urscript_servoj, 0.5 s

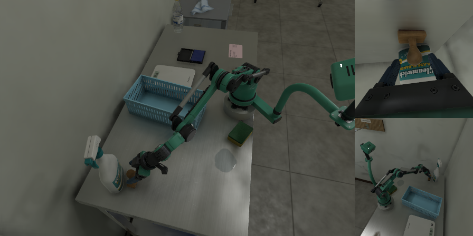R joints -16 63 116 -33 62 54, 546 63 73, 58 -34 -74, 50 87 0, 58. Camera 534 414 763, -28 -54 -80, -86 51 -5
servoj([-0.2732, 1.1077, 2.0222, -0.5760, 1.0852, 0.9430])
rq_move(60)

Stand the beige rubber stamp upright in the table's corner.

servoj([-0.2654, 1.1774, 2.0439, -0.5737, 1.0811, 0.9339])
rq_move(252)
